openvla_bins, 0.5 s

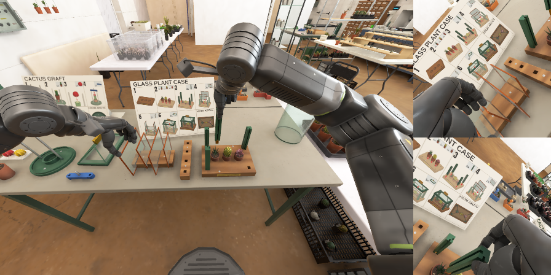R 42 -82 456, 0 70 71, 0 -71 70, 4, tips 15 34 123, 16 61 125, 7 45 63, -10 42 56, -22 42 51. L -267 28 452, 0 72 69, -32 66 -68, 48, tips 15 -15 124, 21 -78 126, 4 -78 126, -12 -78 122, -28 -81 109. Base. Head -1 40. Camera 536, 0 -72 -69

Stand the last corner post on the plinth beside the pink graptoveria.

158 138 124 127 181 179 0 128 128 128 128 128 128 128 128 128 128 128 128 128 128 128 128 128 128 128 128 128 127 128 128 128 128 128 128 128 128 128 128 128 128 128 128 128 128 128 128 128 128
